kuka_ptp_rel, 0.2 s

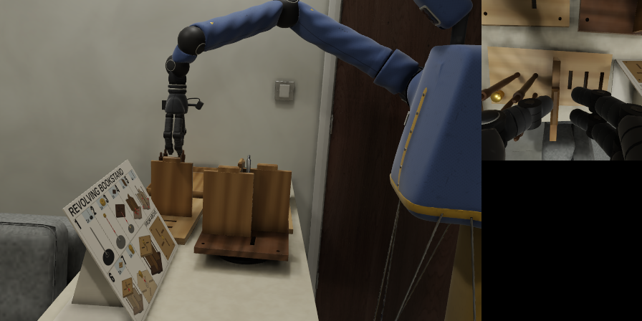R joints 119 10 -125 80 -62 36 68, 884 11 264, -2 7 -100, -4 100 7, 21, tips 0 -22 176, 15 21 178, -15 21 178. Torso joints 654. Base. Camera 460 1403 581, 14 -96 -24, -99 -16 4

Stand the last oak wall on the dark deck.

PTP_REL {A1 -0.57, A2 -0.44, A3 -0.73, A4 -2.25, A5 -0.13, A6 0.68, A7 -1.71}
GRIP(21.1)
